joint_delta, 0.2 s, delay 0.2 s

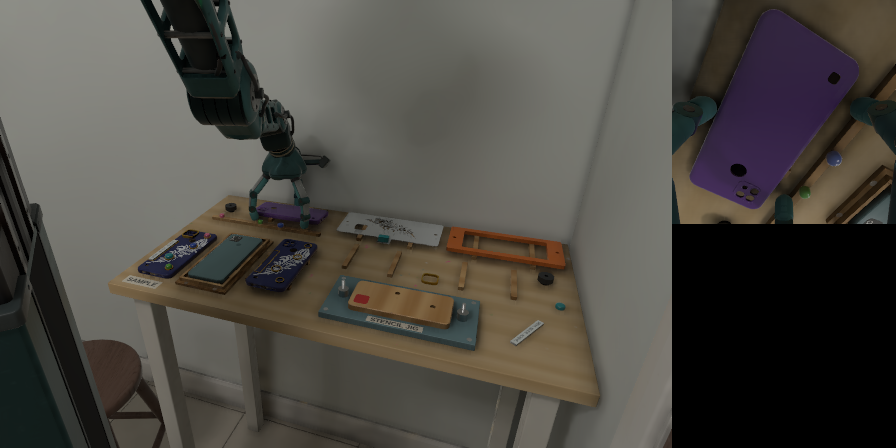R joints -58 30 46 -13 -40 -159, 356 420 18, -4 -4 -100, -72 -70 6, 124, tips 0 -71 153, 60 35 152, -61 35 152. Torso joints 795. Base. Camera 28 -495 483, 40 80 -46, 89 -45 0

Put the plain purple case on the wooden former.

R500504491499505502480t500508501i488493501m513493501 B500500500
